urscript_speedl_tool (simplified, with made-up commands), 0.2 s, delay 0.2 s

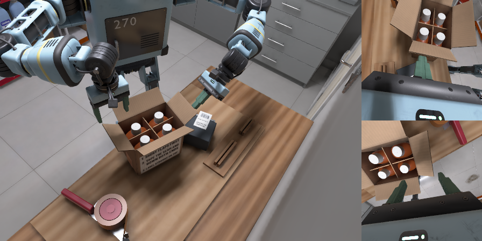R -167 640 524, 0 100 -1, -82 0 -57, 81. L 112 704 633, -59 70 -40, -56 1 83, 0. Base. Camera 938, 6 78 62, 100 -8 0

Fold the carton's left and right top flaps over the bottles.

right: speedl(in_tool([0.014, -0.020, 0.149, 0.01, -0.02, 0.01]), a=5)
right: rq_move(0)
left: speedl(in_tool([0.097, -0.003, 0.004, 0.00, 0.00, -0.01]), a=5)
left: rq_move(255)
set_base([0.000, 0.000, 0.00])
